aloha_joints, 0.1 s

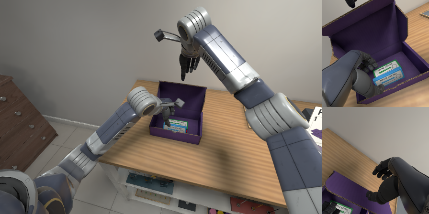R joints -6 92 -55 50 39 -92 45, 650 31 263, 0 0 -100, 100 -2 0, 45, tips 15 17 124, 21 77 126, 4 77 125, -13 77 122, -27 80 110. L joints 28 47 -56 106 28 -88 47, 521 62 110, 3 -26 -96, -100 3 -4, 48, tips 15 -15 124, 21 -79 125, 4 -79 125, -13 -79 122, -28 -81 110. Torso joints 529. Base. Head 12 44. Camera 115 17 574, 70 15 -70, 21 -98 0
[0.495, 0.821, -0.979, 1.855, 0.495, -1.534, 0.826, 0.50, 0.015, -0.015, 0.124, 0.021, -0.079, 0.125, 0.004, -0.079, 0.125, -0.013, -0.079, 0.122, -0.028, -0.081, 0.110, -0.098, 1.605, -0.964, 0.870, 0.686, -1.606, 0.778, 0.47, 0.015, 0.017, 0.124, 0.021, 0.077, 0.126, 0.004, 0.077, 0.125, -0.013, 0.077, 0.122, -0.027, 0.080, 0.110, 0.529, 0.000, 0.000, 0.000, 0.209, 0.766]

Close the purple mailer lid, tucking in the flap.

[0.721, 0.711, -0.916, 1.932, 0.660, -1.500, 0.660, 0.58, 0.015, -0.010, 0.124, 0.021, -0.084, 0.125, 0.004, -0.084, 0.125, -0.013, -0.084, 0.122, -0.028, -0.086, 0.110, -0.099, 1.606, -0.964, 0.868, 0.686, -1.605, 0.777, 0.48, 0.015, 0.016, 0.124, 0.021, 0.077, 0.126, 0.004, 0.077, 0.125, -0.013, 0.078, 0.122, -0.027, 0.080, 0.109, 0.529, 0.000, 0.000, 0.000, 0.208, 0.766]
